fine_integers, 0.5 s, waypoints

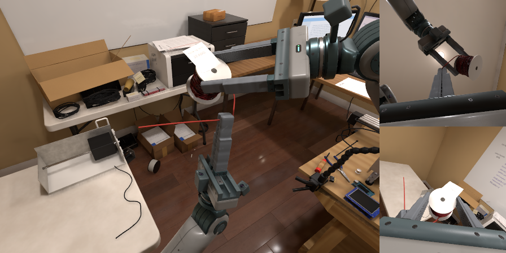R 526 71 571, 13 95 -29, 94 -3 33, 73. L 452 31 510, 23 -1 97, 86 48 -20, 0. Head 14 39. Camera 138 20 747, 75 19 -63, 25 -97 0
52611,7110,57095,-13292,-16498,-13487,7334,45234,3117,50990,-1174,2157,-10718,28,2488,6823

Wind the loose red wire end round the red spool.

56445,-1628,51246,-17143,-18400,-11518,6360,49140,-585,46293,-2443,6747,-17745,42,2481,6823
